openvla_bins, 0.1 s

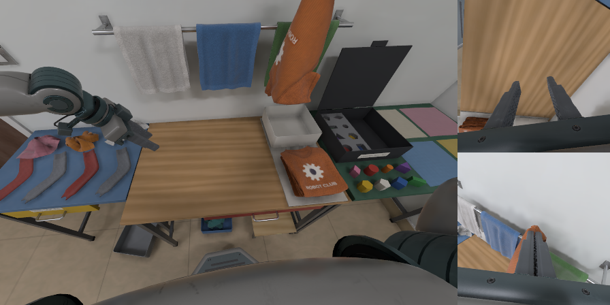R 258 -489 347, -51 -30 81, 82 -46 35, 2. L -269 -39 556, 27 31 91, -59 -69 41, 51. Base. Camera 686, 0 -61 -79

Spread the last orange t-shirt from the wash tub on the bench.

118 130 126 128 126 125 0 128 129 128 130 132 127 101 128 128 128
